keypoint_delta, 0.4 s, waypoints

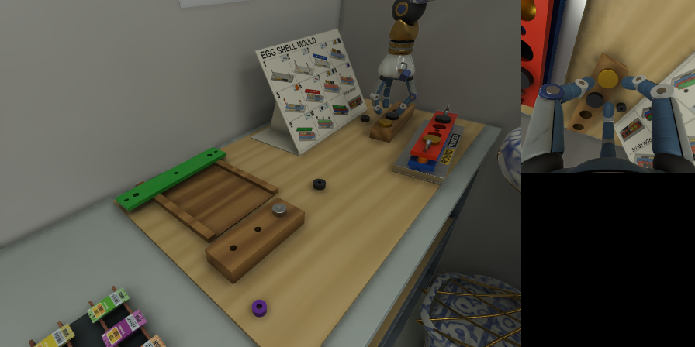R 354 324 807, 0 100 0, -77 0 64, 46, tips 0 -31 147, 27 16 146, -26 16 146. Base. Camera 425, -3 55 83, 100 5 0

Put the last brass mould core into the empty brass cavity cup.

R500540500507499495495499504t500496500i503502500m497502500 B500500500
